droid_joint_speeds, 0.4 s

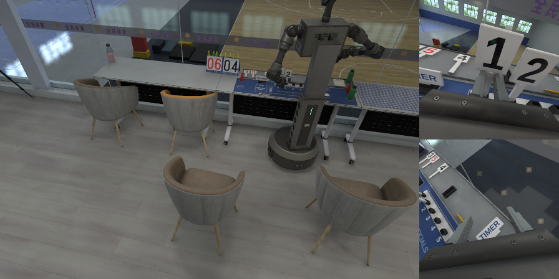R joints -4 59 -29 114 -28 -18 49, 420 -312 961, 52 47 -71, 67 -74 0, 76. L joints -23 23 -43 87 34 18 19, 334 194 858, 95 -25 -19, -26 -97 0, 19. Torso joints 945. Base. Camera -2211 1035 2269, 74 -2 -67, -4 -100 0

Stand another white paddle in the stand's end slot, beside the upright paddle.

[0.00, 0.00, 0.00, 0.00, 0.00, 0.00, 0.00, 0.31, 0.03, -0.04, 0.01, -0.12, -0.01, 0.07, 0.03, 0.93, 0.000, 0.000, 0.000, 0.000]
